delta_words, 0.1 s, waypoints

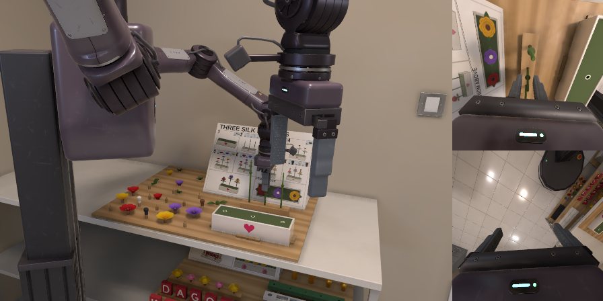R 98 164 460, 0 100 0, -26 0 96, 110. L 159 506 1232, 0 100 0, -35 0 -94, 22. Base. Camera 622, 1 29 96, 100 -3 0

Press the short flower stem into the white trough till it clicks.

R near 1 L up 1 tipaway 0 close 22 B500500500
